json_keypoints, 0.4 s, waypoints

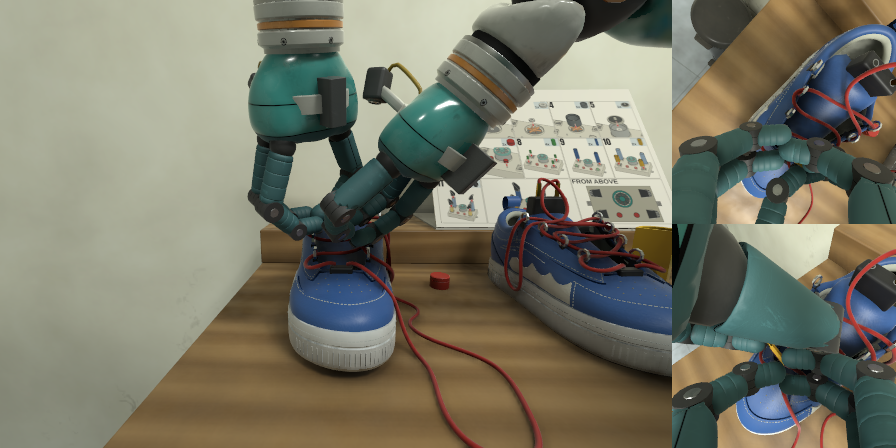R 461 -8 98, 37 56 -74, 80 -60 -5, 0, tips 0 -7 130, 12 7 131, -12 3 130. L 470 20 107, 38 -3 -93, 55 -80 25, 0, tips 0 5 129, 12 -3 131, -12 -7 130. Base. Head 0 10. Camera 188 0 158, 98 0 -17, 0 -100 0
{"right": {"points": [415.9, -75.7, 186.8, 452.8, -2.1, 99.0, 468.7, -14.1, 97.9], "thumb": [0.0, -7.4, 129.8], "index": [11.5, 6.5, 131.1], "middle": [-11.5, 3.3, 130.0]}, "left": {"points": [424.4, 22.9, 218.4, 475.0, 11.6, 109.8, 464.1, 27.6, 104.9], "thumb": [0.0, 4.7, 128.9], "index": [11.5, -2.8, 130.7], "middle": [-11.5, -7.1, 130.3]}, "base": [0.0, 0.0, 0.000], "head": [0.000, 0.175]}

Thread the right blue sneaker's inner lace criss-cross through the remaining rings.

{"right": {"points": [415.9, -75.7, 186.9, 452.8, -2.0, 99.1, 468.8, -14.1, 98.0], "thumb": [0.0, -4.8, 128.0], "index": [11.5, 3.5, 129.7], "middle": [-11.5, 2.2, 129.5]}, "left": {"points": [424.3, 22.9, 218.3, 475.6, 10.6, 110.0, 463.3, 28.6, 104.4], "thumb": [0.0, 10.5, 129.2], "index": [11.5, -9.8, 131.1], "middle": [-11.5, -12.5, 130.4]}, "head": [0.002, 0.175]}
